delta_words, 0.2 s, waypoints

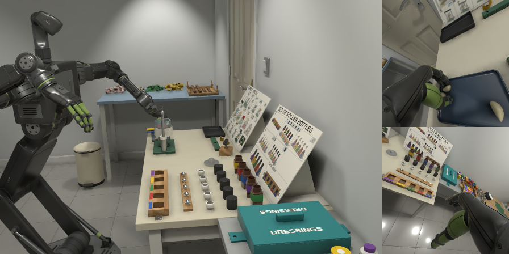R -380 285 1037, -1 100 0, 98 1 -18, 96, tips 15 -12 123, 21 106 124, 4 106 125, -13 107 122, -28 104 102. L -182 578 1931, -1 100 -1, -87 -1 -50, 25, tips 15 -27 125, 24 -67 125, 6 -67 125, -10 -40 66, -21 -39 60. Base. Camera 597, -1 28 96, 100 3 0

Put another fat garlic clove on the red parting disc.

R right 0 tipaway 0t500500500 L down 2 close 11t500494500i499504500m500505500r500500500l500500500 B500500500
